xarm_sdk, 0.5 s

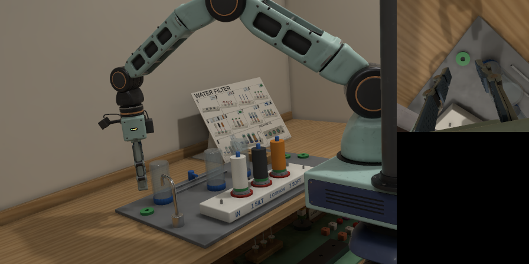R 572 241 973, 0 0 -100, 81 -59 0, 53. Base. Camera -392 891 1353, 72 -66 -22, -69 -72 -11
arm.set_servo_cartesian([572.0, 240.6, 973.5, 180.0, 0.3, 54.2])
arm.set_gripper_position(325)
base.move(0.0, 0.0, 0.0)

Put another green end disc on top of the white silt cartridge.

arm.set_servo_cartesian([572.1, 240.8, 952.3, 179.9, -0.1, 54.2])
